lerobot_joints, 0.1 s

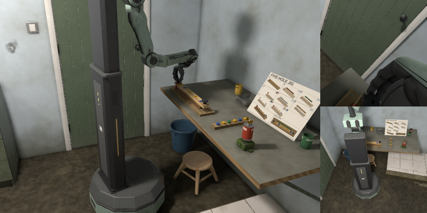R joints 3 11 84 39 -95 -89, 518 104 94, 0 3 -100, 1 100 3, 31, tips 19 30 148, 31 81 150, 8 79 149, -13 49 71. Torso joints 828. Base. Camera -721 -1588 854, 48 76 -43, 85 -53 2
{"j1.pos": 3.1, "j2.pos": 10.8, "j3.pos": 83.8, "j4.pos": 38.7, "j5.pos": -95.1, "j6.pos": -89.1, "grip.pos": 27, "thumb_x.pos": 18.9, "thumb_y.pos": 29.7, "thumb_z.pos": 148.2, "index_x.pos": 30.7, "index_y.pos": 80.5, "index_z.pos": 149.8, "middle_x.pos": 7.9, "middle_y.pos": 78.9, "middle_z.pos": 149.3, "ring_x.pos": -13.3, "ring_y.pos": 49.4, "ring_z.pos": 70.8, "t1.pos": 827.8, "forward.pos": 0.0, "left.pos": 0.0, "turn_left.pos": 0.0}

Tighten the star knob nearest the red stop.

{"j1.pos": 3.3, "j2.pos": 5.7, "j3.pos": 90.4, "j4.pos": 37.5, "j5.pos": -86.9, "j6.pos": -76.4, "grip.pos": 14, "thumb_x.pos": 21.4, "thumb_y.pos": 53.3, "thumb_z.pos": 141.7, "index_x.pos": 29.0, "index_y.pos": 67.8, "index_z.pos": 146.6, "middle_x.pos": 7.9, "middle_y.pos": 68.5, "middle_z.pos": 145.2, "ring_x.pos": -13.3, "ring_y.pos": 50.3, "ring_z.pos": 68.3, "t1.pos": 827.8, "forward.pos": 0.0, "left.pos": 0.0, "turn_left.pos": 0.0}
